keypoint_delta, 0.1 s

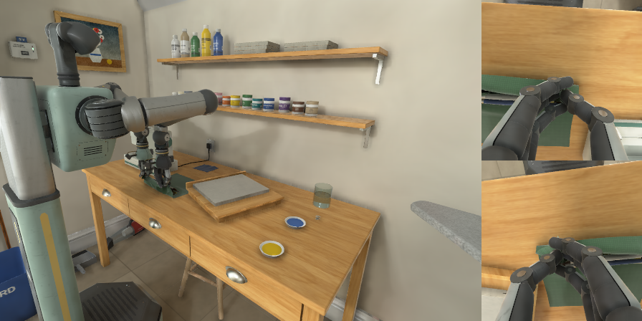R -361 484 1131, 0 100 0, -76 0 65, 0, tips 0 -7 145, 23 -8 143, 0 8 149, -23 -8 143. L -500 484 1252, -1 100 -1, -76 0 65, 0, tips 0 7 144, 23 7 143, 0 -9 148, -23 3 143. Base. Camera 551, 1 30 95, 100 -3 0

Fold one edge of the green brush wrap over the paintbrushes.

R519504521t500516491i500499500m500484494r500500500 L517504520500500501500500501t500487493i500500500m500512495r500500500 B500500500
